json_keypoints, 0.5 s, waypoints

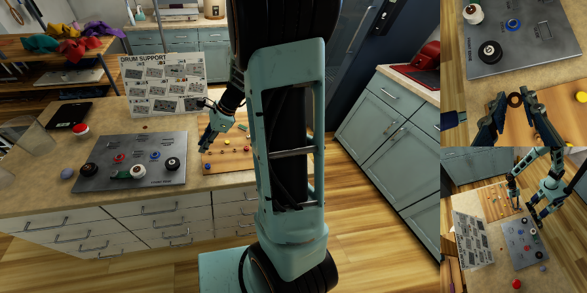R 473 120 94, 1 47 -88, 100 -2 0, 27. Base. Camera -2 123 611, 66 -10 -74, -15 -99 0
{"arm": {"points": [472.5, 63.7, 199.8, 449.9, 120.1, 93.7, 496.8, 119.3, 93.6]}, "base": [0.0, 0.0, 0.000]}

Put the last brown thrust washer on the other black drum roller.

{"arm": {"points": [445.7, 165.3, 216.2, 426.2, 221.9, 110.1, 467.5, 221.1, 110.1]}}
